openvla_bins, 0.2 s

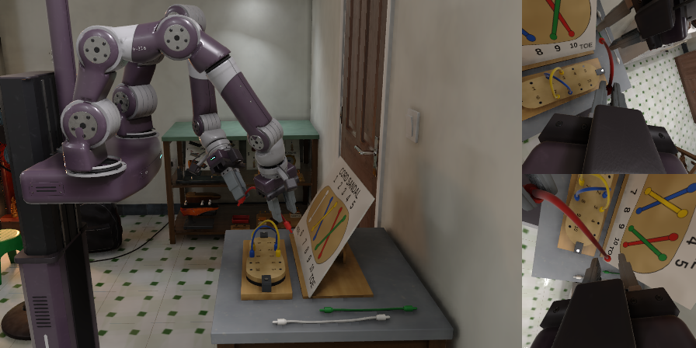R 57 93 1170, 22 81 54, 79 -47 39, 34. L -52 53 1222, 44 84 -31, -50 -6 -86, 12. Base. Camera 1433, -1 -96 -27

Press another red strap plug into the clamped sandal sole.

130 139 135 128 128 128 93 129 128 128 128 128 128 0 128 128 128
